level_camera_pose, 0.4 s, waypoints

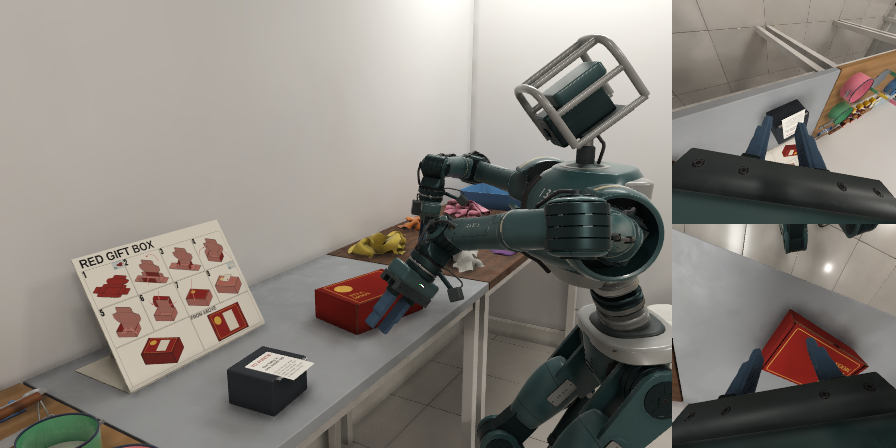R 226 428 1554, -14 99 1, -5 1 -100, 60. L 71 443 1048, -62 78 -12, -59 -56 -58, 32. Base. Camera 1390, -1 23 97, 100 2 0
R556607639486599501495501400060 L518611512438578488441444442032 B500500500

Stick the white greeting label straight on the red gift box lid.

R556607638486599501496500400060 L502612512420560502441422481032
